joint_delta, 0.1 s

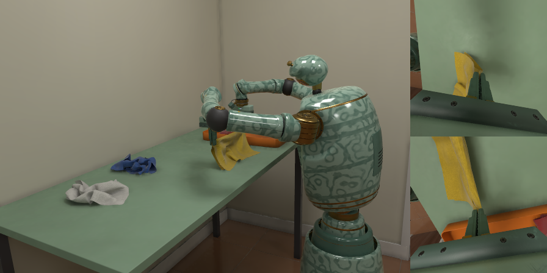R joints 121 31 -96 92 141 -113 7, 550 -143 118, 0 -1 -100, 100 1 0, 1. L joints 116 37 -88 96 141 -120 12, 541 175 119, 0 0 -100, 100 1 0, 2. Torso joints 204. Base. Camera -294 1541 548, 52 -82 -24, -85 -53 -5

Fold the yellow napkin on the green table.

R547516494543552482537499 L551517488541559483537498 B500500500
